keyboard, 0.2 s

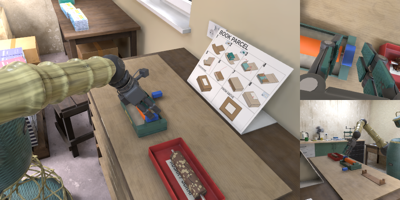R 9 548 677, 53 82 23, 39 1 -92, 40. Camera 675, 1 60 80, 100 -1 0

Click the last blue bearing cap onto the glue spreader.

> d2 r14 w35
